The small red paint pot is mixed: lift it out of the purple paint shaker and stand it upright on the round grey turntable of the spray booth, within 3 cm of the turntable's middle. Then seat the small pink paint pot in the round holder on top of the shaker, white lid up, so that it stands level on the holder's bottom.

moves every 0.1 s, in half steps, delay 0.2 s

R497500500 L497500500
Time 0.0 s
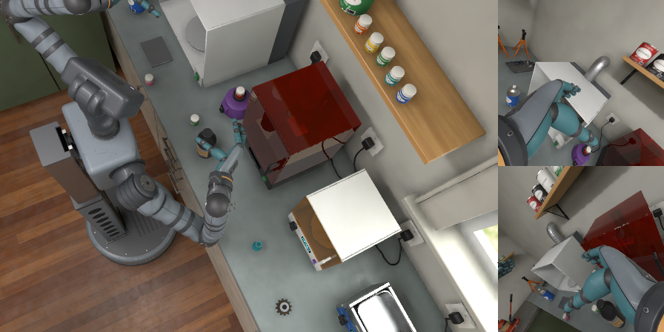C570 R517780368452520585587494550095t515488623i521606624m504606625r487607622l472604602e514839305 L472746452592540495494501400096t515512623i521394624m504394625r487393622l472396602e374766445

hold
Li501500500r500511501l500502501
Li502500500m501500500r500542494l502524507
Lm502500500r502564467l506554496
Li502500500r503552448l507562468
Lr502523454l504539454
Lr501504475l502512462
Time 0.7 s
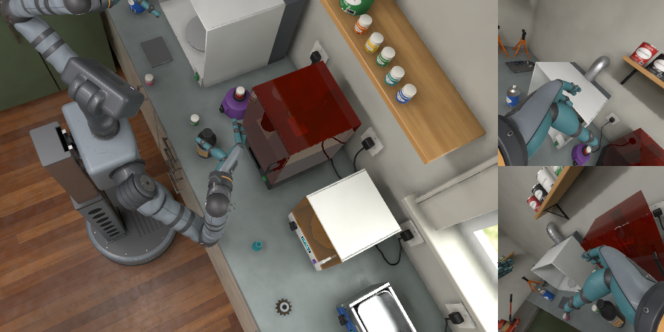C570 R517780368452520585587494550095t515488623i521606624m504606625r487607622l472604602e514839305 L472746452592540495494501400096t515512623i523395624m505394625r488449604l476436606e374766445

hold
Li500502501r500501497
L511504492501502502500t500494501i500509501m500506500r500500498l500500498
L531514485504506505500t500489501i500514501m500512500
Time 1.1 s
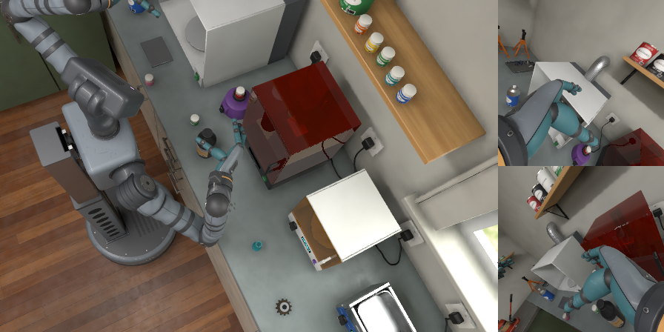C570 R517780368452520585587494550095t515488623i521606624m504606625r487607622l472604602e514839305 L472746452592540495494501400096t515512623i524395624m506394625r490460568l479461561e374766445

L552526477509510509500t500488501i500512500m500512500
L571536471512512513500t500487500i500510499m500512500
L580544467512514516500t500487500i500510500m500512500
L580546464512516516500t500494500i500505500m500511500e564456510
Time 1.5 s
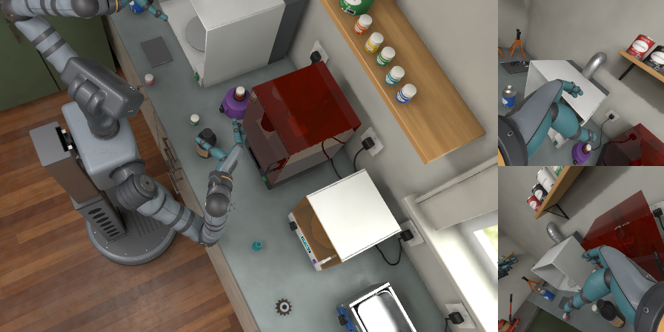C570 R517780368452520585587494550095t515488623i521606624m504606625r487607622l472604602e514839305 L481751448589545492489505401078t515501624i524409625m506406625r490460566l478461560e379759443

R498498497 L577550464512518516500t500494500i500504500m500505500e579468531
L577552467514518517500e586474534
L573556467514518517500t500488500i500506500m500503500r500499498l501500498e589480532
R497500500 L570560467512518516500t500499500i500501500m500501500r500499500l501500500e593488529
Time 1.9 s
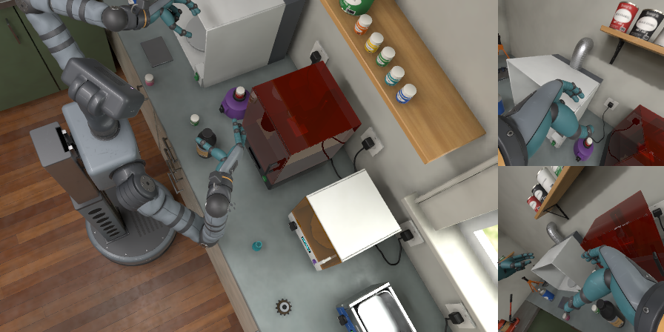C570 R517780367452520585587494550095t515488623i521606624m504606625r487607622l472604602e514838305 L499762441581557487476512404059t515491624i524417625m506417625r490460566l478461560e395751447

L565564468511516515500t500493500i500504500m500505499r500500499l500500499e594496528
L562568470512516513500t500504500i500498500m501500500r500500501l500500501e596506527
L557574473512514513500e594518528
L554580479511514515500r500500501e594528528
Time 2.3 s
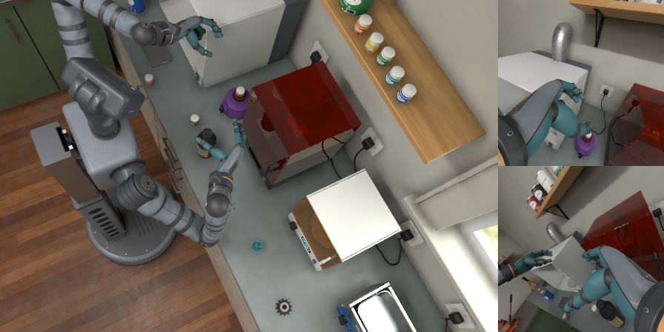C570 R517780367452520585587494550095t515488623i521606624m504606625r487607622l472604602e514838305 L515777433571569483462517409050t515485624i524420625m506419625r490460565l479461559e415749453

L549582487512516516500m500499500e587540531
L543586494514518517500e578548530
L537590500513518515500e564542520
L534592505512516516500e554534510
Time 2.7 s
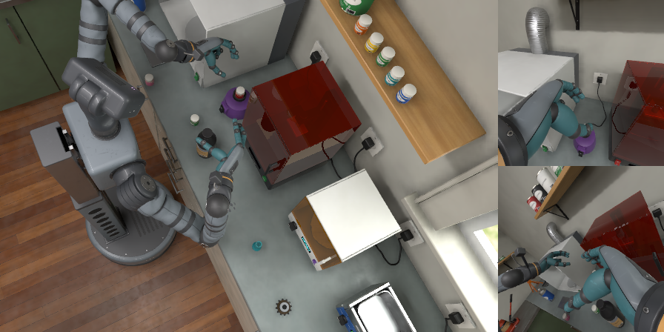C570 R517780367452520585587494550095t515488623i521606624m504606625r487607622l472604602e514838305 L528797429558580483448520417055t515488624i524418625m507418625r490460566l479461560e434757459

L528594512512516516500
L523596518512516516500
L515588528512514513500
L509578536510512510500
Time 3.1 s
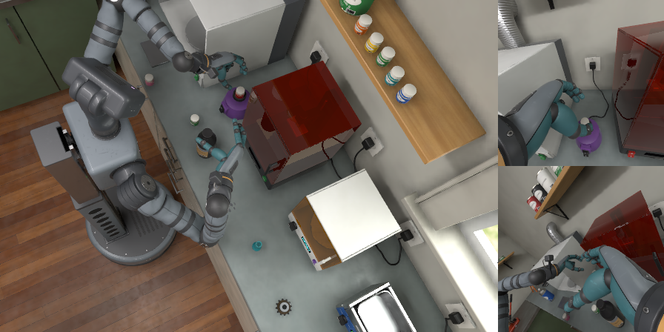C570 R517780367452520585587494550095t515488623i521606624m504606625r487607622l472604602e514838305 L534816431547587484437520425055t515488624i524418625m507418625r490460566l479461560e445764461

L501562536505508506500
L495542534502502503500
L492522523
L494508509
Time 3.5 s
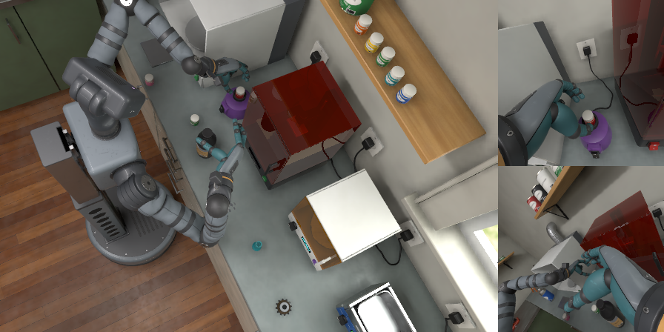C570 R517780367452520585587494550095t515488623i521606624m504606625r487607622l472604602e514838305 L536833439539591485430519432055t515488624i524418625m507418625r490460566l479461560e446771464

hold
hold
hold
L498498501
